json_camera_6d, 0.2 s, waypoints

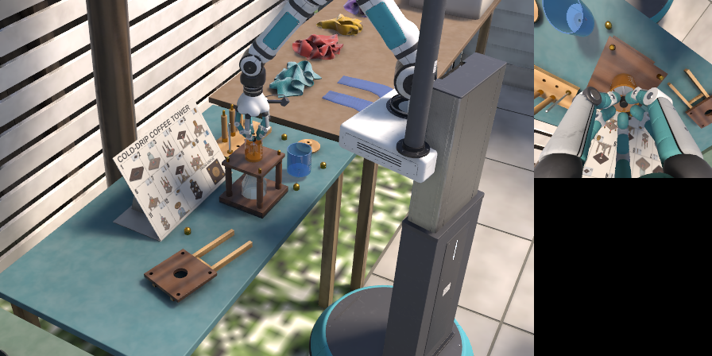R -43 -141 2201, -1 81 59, -82 34 -47, 24, tips 0 -20 147, 19 -6 146, 12 16 146, -12 16 147, -19 -6 146. Base. Camera 1438, 0 -81 -59
{"arm": {"position": [-0.043, -0.141, 2.201], "rotation": [0.575, 0.485, -0.659, -0.818, 0.335, -0.467], "gripper": 0.024, "thumb": [0.000, -0.020, 0.147], "index": [0.019, -0.006, 0.146], "middle": [0.012, 0.016, 0.146], "ring": [-0.012, 0.016, 0.147], "little": [-0.019, -0.006, 0.146]}, "base": [0.000, 0.000, 0.000]}

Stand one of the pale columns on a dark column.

{"arm": {"position": [-0.047, -0.166, 2.196], "rotation": [0.575, 0.484, -0.659, -0.818, 0.335, -0.467], "gripper": 0.039, "thumb": [0.000, -0.029, 0.147], "index": [0.027, -0.009, 0.146], "middle": [0.017, 0.023, 0.146], "ring": [-0.017, 0.023, 0.147], "little": [-0.027, -0.009, 0.146]}, "base": [0.000, 0.000, 0.000]}
